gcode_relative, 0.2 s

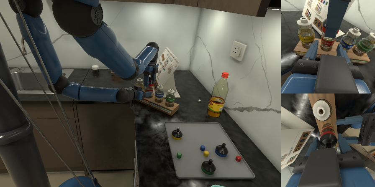R 626 14 143, 0 0 -100, -99 -14 0, 63. L 579 5 96, 95 14 -27, 14 -99 0, 63. Base. Camera -138 -650 616, 63 61 -48, 71 -70 5

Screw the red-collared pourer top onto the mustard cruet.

T1 G91 G1 X-0.4 Y0.0 Z0.3 A0.0 B0.0 C25.4 S63.4
T2 G91 G1 X13.2 Y2.1 Z-4.6
